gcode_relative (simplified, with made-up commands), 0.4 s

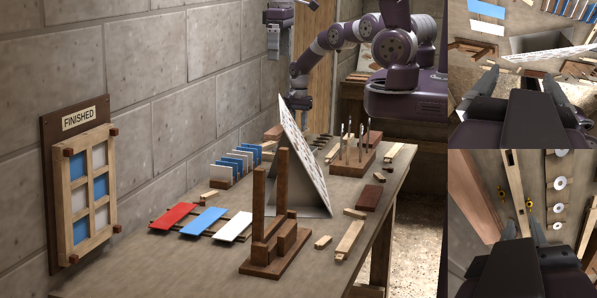R 503 -505 60, -1 0 -100, -100 1 1, 34. L 368 190 440, 0 0 -100, 0 -100 0, 94. Base. Camera -207 2009 710, 36 -89 -27, -93 -38 1

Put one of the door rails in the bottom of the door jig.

T1 G91 G1 X-1.1 Y0.8 Z0.5
